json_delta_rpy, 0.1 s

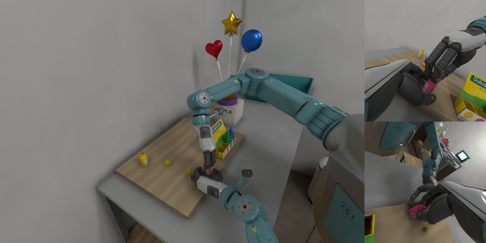R 488 -274 87, 4 -3 -100, -4 100 -3, 15, tips 16 30 124, 24 61 125, 7 61 125. L 489 -265 47, -13 -94 -33, -99 14 0, 40, tips 15 -19 124, 21 -74 125, 4 -74 125. Base. Camera 575 215 555, -2 -86 -51, -100 6 -7

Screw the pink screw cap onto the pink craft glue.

{"right": {"position": {"x": 0.0, "y": -0.5, "z": -0.1}, "rotation": {"roll": -0.2, "pitch": 0.1, "yaw": -10.1}, "grip": 0.01}}
